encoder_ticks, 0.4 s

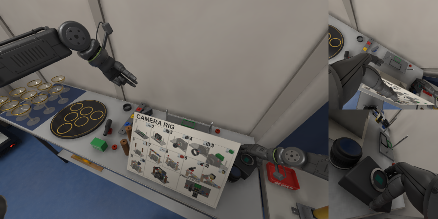R joints 73 73 -112 93 116 -16 -54, 471 -361 849, 10 -5 -99, 70 72 4, 81, tips 13 -9 104, 18 87 105, 3 84 105, -11 84 102, -23 79 90. L joints 106 57 -91 97 113 -69 91, 531 163 1209, -19 -83 -53, -68 -28 68, 81, tips 13 9 104, 20 -88 105, 5 -88 105, -8 -33 56, -18 -33 50. Torso joints 792. Base. Camera 134 8 1466, 71 8 -70, 11 -99 0
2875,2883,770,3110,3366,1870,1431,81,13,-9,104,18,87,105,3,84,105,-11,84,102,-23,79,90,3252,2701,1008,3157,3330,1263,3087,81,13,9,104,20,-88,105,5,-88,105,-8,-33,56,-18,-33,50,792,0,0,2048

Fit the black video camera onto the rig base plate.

2989,2843,625,3103,3147,1942,1765,67,13,18,107,17,73,108,3,72,105,-11,80,103,-23,79,90,3252,2699,1008,3155,3330,1263,3087,81,13,9,104,20,-87,105,5,-88,105,-8,-33,56,-18,-33,50,792,0,0,2048
